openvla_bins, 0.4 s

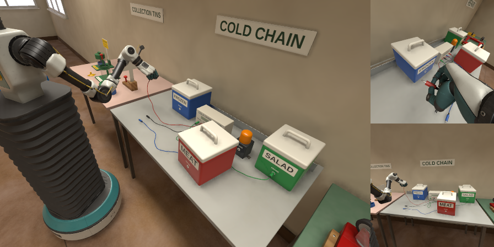R -216 -302 1249, 14 56 82, 89 30 -35, 0, tips 18 35 106, 19 56 108, 6 45 63, -10 43 56, -22 41 51. Base. Camera 771, 4 -80 -60

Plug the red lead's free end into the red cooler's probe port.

130 130 127 128 128 128 0 128 128 128 128 128 128 128 128 128 128 128 128 128 128 128 110 86 99
